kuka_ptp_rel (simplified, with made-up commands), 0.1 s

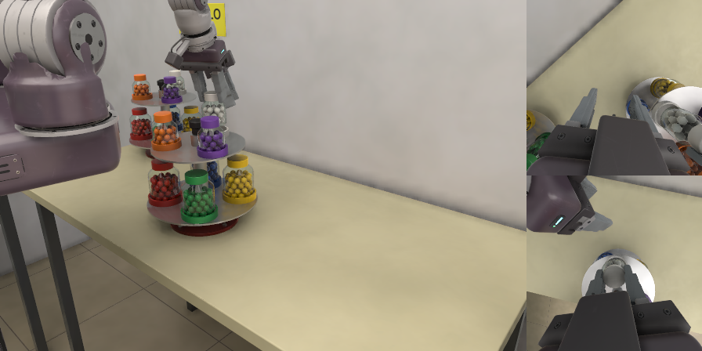R joints -36 21 16 109 0 13 0, 417 72 285, 28 21 -94, 59 -81 0, 36. L joints 3 29 20 99 39 21 -76, 517 163 245, 28 -21 -94, -61 -79 -1, 60. Torso joints 844. Base. Camera -46 -817 493, 52 77 -38, 83 -56 -2

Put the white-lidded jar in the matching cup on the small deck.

R: PTP_REL {A1 0.16, A2 -0.06, A3 0.06, A4 0.11, A5 0.25, A6 -0.12, A7 -0.39}
R: GRIP(1.1)
L: PTP_REL {A1 -0.29, A2 0.14, A3 -0.11, A4 -0.07, A5 -0.16, A6 -0.07, A7 0.43}
